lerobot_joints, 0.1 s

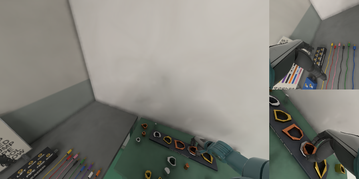R joints -47 39 26 109 21 -42 45, 229 -542 42, 1 0 -100, 80 -60 0, 47, tips 15 15 125, 24 77 125, 7 77 126. L joints 110 82 -122 129 51 -55 61, 408 341 257, 0 0 -100, -100 0 0, 96, tips 15 12 123, 21 -106 124, 4 -106 125. Torso joints 468. Base. Head -25 30. Camera 108 -38 690, 79 -37 -50, -42 -91 0
{"right_j1.pos": -46.7, "right_j2.pos": 39.2, "right_j3.pos": 25.6, "right_j4.pos": 109.0, "right_j5.pos": 20.9, "right_j6.pos": -42.0, "right_j7.pos": 45.2, "right_grip.pos": 49, "right_thumb_x.pos": 15.4, "right_thumb_y.pos": 14.9, "right_thumb_z.pos": 124.6, "right_index_x.pos": 23.8, "right_index_y.pos": 76.7, "right_index_z.pos": 125.3, "right_middle_x.pos": 6.6, "right_middle_y.pos": 76.8, "right_middle_z.pos": 125.5, "left_j1.pos": 110.3, "left_j2.pos": 82.2, "left_j3.pos": -122.1, "left_j4.pos": 129.4, "left_j5.pos": 50.6, "left_j6.pos": -55.3, "left_j7.pos": 60.7, "left_grip.pos": 100, "left_thumb_x.pos": 15.2, "left_thumb_y.pos": 12.0, "left_thumb_z.pos": 123.1, "left_index_x.pos": 21.2, "left_index_y.pos": -105.7, "left_index_z.pos": 124.2, "left_middle_x.pos": 4.1, "left_middle_y.pos": -106.2, "left_middle_z.pos": 125.3, "t1.pos": 467.8, "forward.pos": 0.0, "left.pos": 0.0, "turn_left.pos": 0.0, "pan.pos": -24.9, "tilt.pos": 30.0}

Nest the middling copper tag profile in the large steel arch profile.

{"right_j1.pos": -46.8, "right_j2.pos": 39.2, "right_j3.pos": 25.6, "right_j4.pos": 109.0, "right_j5.pos": 20.9, "right_j6.pos": -42.0, "right_j7.pos": 45.2, "right_grip.pos": 61, "right_thumb_x.pos": 15.4, "right_thumb_y.pos": 8.9, "right_thumb_z.pos": 124.5, "right_index_x.pos": 23.8, "right_index_y.pos": 83.7, "right_index_z.pos": 125.3, "right_middle_x.pos": 6.6, "right_middle_y.pos": 83.8, "right_middle_z.pos": 125.5, "left_j1.pos": 110.4, "left_j2.pos": 82.2, "left_j3.pos": -122.1, "left_j4.pos": 129.4, "left_j5.pos": 50.6, "left_j6.pos": -55.3, "left_j7.pos": 60.7, "left_grip.pos": 100, "left_thumb_x.pos": 15.2, "left_thumb_y.pos": 12.0, "left_thumb_z.pos": 123.1, "left_index_x.pos": 21.2, "left_index_y.pos": -105.7, "left_index_z.pos": 124.2, "left_middle_x.pos": 4.1, "left_middle_y.pos": -106.2, "left_middle_z.pos": 125.3, "t1.pos": 467.8, "forward.pos": -0.1, "left.pos": 0.1, "turn_left.pos": 0.0, "pan.pos": -24.8, "tilt.pos": 30.1}
